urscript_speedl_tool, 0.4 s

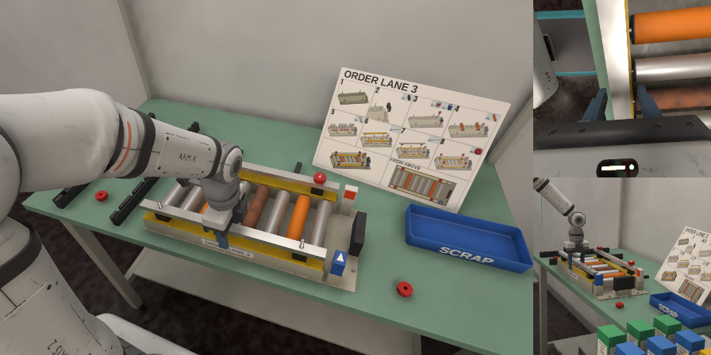R -82 557 376, 0 100 0, 31 0 95, 47. Base. Camera 616, 1 71 71, 100 -1 0

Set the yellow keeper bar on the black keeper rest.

speedl(in_tool([0.000, 0.000, 0.003, 0.00, 0.00, 0.00]), a=5)
rq_move(240)
set_base([0.000, 0.000, 0.000])
